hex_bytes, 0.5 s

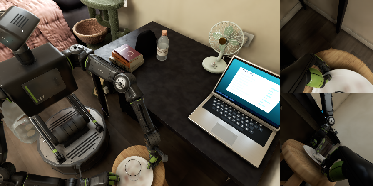R -121 960 235, 73 67 10, 66 -74 16, 0, tips 15 38 124, 25 50 126, 5 51 125, -11 43 56, -22 42 51. L 54 962 297, -45 78 -44, -73 -60 -32, 0, tips 16 -40 124, 24 -52 126, 8 -52 125, -11 -43 56, -22 -42 51. Camera 1431, 0 76 65, 100 0 0

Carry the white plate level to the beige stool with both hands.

7FC7EE81080E80E835FFF8008008008008008008008008008008008008008008008007EE8137FC7D57EAFEB800800800800800800800800800800800800800800800
